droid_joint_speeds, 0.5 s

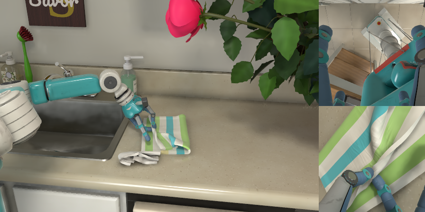R joints 76 21 108 107 94 58 16, 167 -731 31, -38 -49 -78, 48 62 -62, 0, tips 0 -5 124, 97 0 107, 0 9 123, -98 0 106. L joints 145 31 -90 85 -34 88 -10, 288 -42 327, 0 0 -100, 0 -100 0, 126, tips 0 73 123, 73 0 123, 0 -73 123, -73 0 123. Torso joints 436. Camera -657 -147 578, 73 -54 -42, -60 -80 0

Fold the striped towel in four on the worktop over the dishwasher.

[0.06, 0.03, -0.11, 0.01, -0.09, 0.04, -0.01, 1.00, 0.000, 0.000, 0.000, 0.000, 0.000, 0.000, 0.000, 0.000, 0.000, 0.000, 0.000, 0.000, 0.00, 0.00, 0.00, 0.00, 0.00, 0.00, 0.00, 0.00, 0.000, 0.000, 0.000, 0.000, 0.000, 0.000, 0.000, 0.000, 0.000, 0.000, 0.000, 0.000, 0.000]
